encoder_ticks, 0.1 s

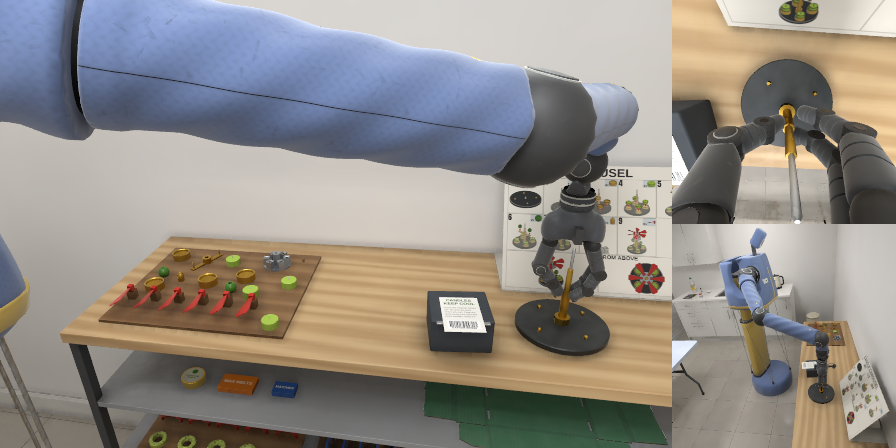R joints 67 51 -68 47 -83 -14 157, 850 -711 96, 0 -1 -100, 26 -96 1, 9, tips 0 -9 176, 15 26 178, -15 19 176. Torso joints 902. Base. Camera -92 -703 638, 80 43 -41, 45 -89 -5
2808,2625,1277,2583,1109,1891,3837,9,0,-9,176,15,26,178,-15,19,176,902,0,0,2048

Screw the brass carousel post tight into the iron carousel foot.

2809,2632,1265,2597,1119,1901,3726,10,0,-10,176,15,27,178,-15,20,176,902,0,0,2048
